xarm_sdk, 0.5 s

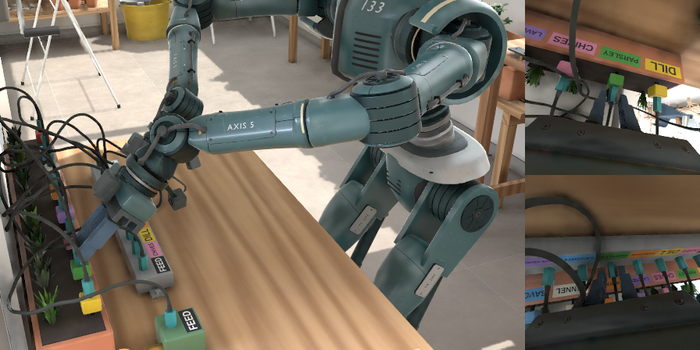R 596 0 53, 68 22 -70, -32 95 0, 23. L 697 256 131, 72 2 -70, -3 100 -1, 23. Base. Camera 767 1131 688, -33 -82 -46, -93 37 0
right.set_servo_cartesian([595.9, 0.1, 52.8, -179.9, 45.4, -161.5])
right.set_gripper_position(174)
left.set_servo_cartesian([697.1, 255.6, 130.6, -179.5, 45.9, -177.9])
left.set_gripper_position(174)
base.move(0.0, 0.0, 0.0)

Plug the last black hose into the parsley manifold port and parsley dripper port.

right.set_servo_cartesian([582.4, -3.7, 63.0, -179.7, 45.2, -161.4])
right.set_gripper_position(183)
left.set_servo_cartesian([679.6, 254.7, 143.8, -179.7, 45.7, -178.0])
left.set_gripper_position(183)
